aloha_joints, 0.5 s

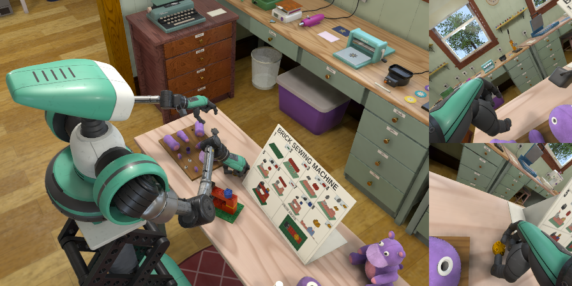R joints 40 3 -55 73 -5 -88 84, 521 3 0, 0 0 -100, 83 -55 0, 15, tips 17 25 107, 18 67 108, 6 44 65, -10 41 58, -22 40 53. L joints 27 59 -39 112 22 -40 52, 548 239 140, 38 -17 -91, -91 8 -40, 32, tips 15 -14 124, 15 -80 125, 6 -44 74, -10 -40 66, -21 -39 59. Torso joints 306. Base. Camera -188 -869 1254, 41 60 -69, 82 -57 -1
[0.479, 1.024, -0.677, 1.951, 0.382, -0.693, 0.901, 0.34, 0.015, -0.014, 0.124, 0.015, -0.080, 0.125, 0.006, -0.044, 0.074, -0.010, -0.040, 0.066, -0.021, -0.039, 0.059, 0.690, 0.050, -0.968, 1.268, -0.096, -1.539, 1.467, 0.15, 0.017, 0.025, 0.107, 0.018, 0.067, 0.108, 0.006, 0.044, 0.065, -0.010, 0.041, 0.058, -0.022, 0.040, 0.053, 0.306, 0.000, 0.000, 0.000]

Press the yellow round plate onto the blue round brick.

[0.479, 1.024, -0.676, 1.952, 0.381, -0.694, 0.902, 0.34, 0.015, -0.015, 0.124, 0.015, -0.080, 0.125, 0.006, -0.044, 0.074, -0.010, -0.041, 0.065, -0.021, -0.039, 0.060, 0.698, 0.070, -0.952, 1.345, -0.083, -1.589, 1.428, 0.00, 0.017, 0.029, 0.105, 0.019, 0.061, 0.106, 0.006, 0.045, 0.063, -0.010, 0.042, 0.056, -0.022, 0.042, 0.052, 0.306, 0.000, 0.000, 0.000]
